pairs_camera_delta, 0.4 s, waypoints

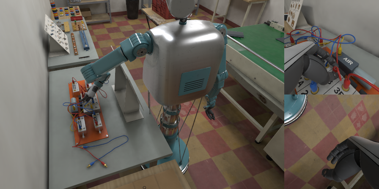R 601 204 1625, 44 90 6, -17 2 98, 25, tips 15 27 124, 21 67 125, 4 67 126. L -407 33 1334, -68 55 49, 0 -67 74, 0, tips 11 -37 123, 23 -56 125, 7 -45 63. Base. Camera 1795, 2 -75 -67

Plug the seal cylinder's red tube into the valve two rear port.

R: position x=+0 y=+0 z=+0 grip=+1 thumb thumb_x=+0 thumb_y=+0 thumb_z=+0 index index_x=+0 index_y=+0 index_z=+0 middle middle_x=+0 middle_y=+0 middle_z=-1 | L: position x=+0 y=+1 z=+1 rotation rx=+0.0 ry=+0.2 rz=-0.2 thumb thumb_x=+6 thumb_y=-16 thumb_z=-6 index index_x=-3 index_y=+17 index_z=-8 middle middle_x=+0 middle_y=+1 middle_z=+0 | base forward=+0 left=+0 turn_left=+0.0
